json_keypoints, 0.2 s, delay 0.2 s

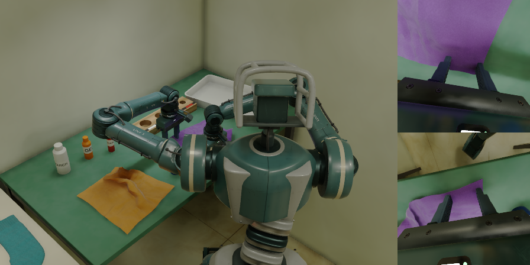R 276 166 17, 0 1 -100, -80 59 0, 50. L 405 339 16, 1 0 -100, -80 60 0, 51. Base. Camera -979 115 1073, 80 7 -59, 8 -100 -1
{"right": {"points": [276.5, 165.6, 137.4, 304.7, 145.4, 17.3, 248.2, 187.1, 17.6]}, "left": {"points": [404.0, 338.5, 136.1, 376.3, 359.9, 16.0, 432.9, 317.9, 16.2]}, "base": [0.0, 0.0, 0.000]}

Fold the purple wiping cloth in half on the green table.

{"right": {"points": [276.3, 165.7, 131.8, 304.5, 145.5, 11.7, 248.0, 187.1, 11.9]}, "left": {"points": [404.1, 338.5, 130.8, 376.5, 359.9, 10.7, 433.1, 317.9, 10.9]}}
